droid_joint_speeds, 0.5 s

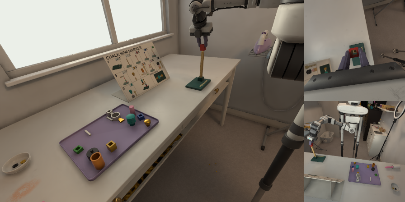R joints 102 108 -87 97 -98 94 97, 542 -498 252, -9 -43 -90, -98 21 0, 26. Torso joints 626. Base. Camera 368 419 436, 46 -72 -52, -87 -47 -11

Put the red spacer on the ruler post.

[0.00, -0.04, -0.05, 0.03, -0.04, -0.04, 0.03, 0.81, 0.000, 0.000, 0.000, 0.000]
